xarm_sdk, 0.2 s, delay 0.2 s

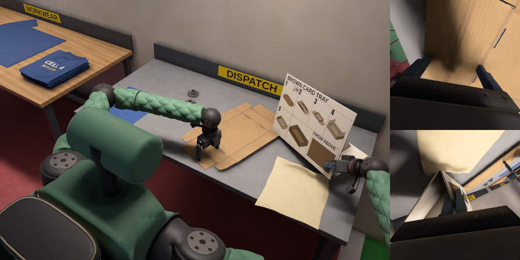R 789 -427 118, 37 67 -64, -68 67 31, 7. L 666 67 15, 0 1 -100, 97 -23 0, 109. Base. Camera -247 -439 1054, 64 41 -65, 55 -83 2
right.set_servo_cartesian([789.2, -427.2, 118.2, 154.4, 44.6, -153.2])
right.set_gripper_position(52)
left.set_servo_cartesian([665.8, 66.6, 14.6, 180.0, -0.7, 76.7])
left.set_gripper_position(844)
base.move(0.0, 0.0, 0.0)

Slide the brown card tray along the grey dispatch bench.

right.set_servo_cartesian([787.4, -410.3, 110.7, 152.7, 44.4, -155.3])
right.set_gripper_position(0)
left.set_servo_cartesian([665.9, 62.6, -5.6, 180.0, 0.0, 78.9])
left.set_gripper_position(850)
base.move(0.0, -0.1, 0.0)
